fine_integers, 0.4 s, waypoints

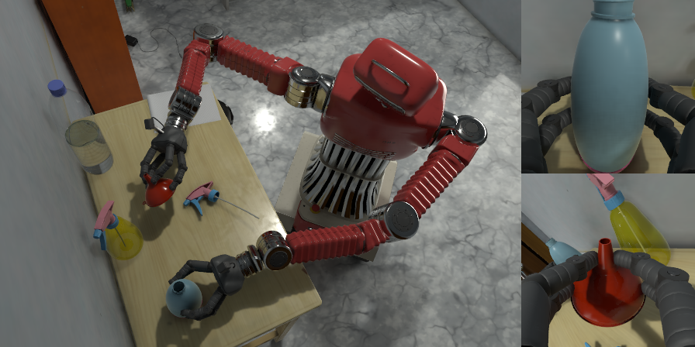R 601 -489 856, 98 11 -15, 1 -84 -55, 11, tips 18 -15 146, 18 12 147, -18 43 147, -18 -44 146. L 824 -315 798, 70 -68 -21, -70 -72 1, 57, tips 19 37 146, 18 -36 146, -18 -40 146, -18 41 146. Camera 982 -126 1750, -49 -12 -87, -34 94 6
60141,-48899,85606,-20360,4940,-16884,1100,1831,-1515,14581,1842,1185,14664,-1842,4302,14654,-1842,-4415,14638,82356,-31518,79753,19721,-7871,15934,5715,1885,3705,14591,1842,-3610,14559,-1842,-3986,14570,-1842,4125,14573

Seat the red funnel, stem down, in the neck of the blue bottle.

62535,-44900,89192,-17129,5755,-13051,0,1835,-570,14204,1842,-626,13837,-1842,2771,14477,-1842,-2692,14501,82523,-31465,79382,19740,-7890,15976,4263,1842,341,13556,2342,1389,12459,-1342,1213,12470,-1342,-1076,12473
